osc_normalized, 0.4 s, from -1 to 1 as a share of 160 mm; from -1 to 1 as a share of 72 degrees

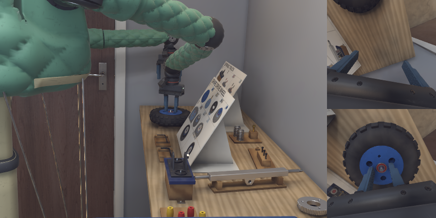R 765 291 76, 0 0 -100, -56 83 0, 37. L 886 488 181, 0 0 -100, -41 91 0, 110. Base. Camera -413 -1347 591, 55 80 -25, 83 -56 3

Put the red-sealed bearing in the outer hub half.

[-0.002, 0.002, 0.034, 0.000, 0.000, 0.000, 0.24, 0.000, 0.000, 0.000, 0.000, 0.000, 0.000, -1.00, 0.000, 0.000, 0.000]
